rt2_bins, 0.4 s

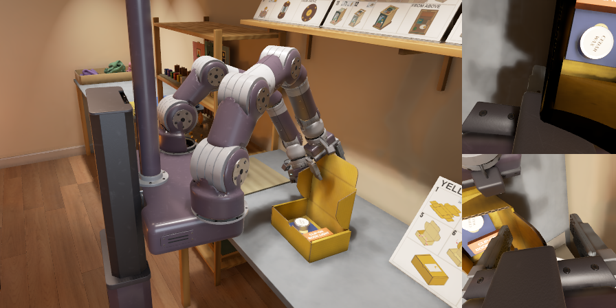R 551 57 220, 50 1 -86, 86 5 50, 94. L 532 113 70, 17 -46 -87, -99 -5 -16, 0. Base. Camera -185 -860 756, 35 85 -40, 93 -37 2

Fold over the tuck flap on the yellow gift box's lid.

0 96 128 102 132 103 129 0 127 128 129 128 128 128 254 128 128 128
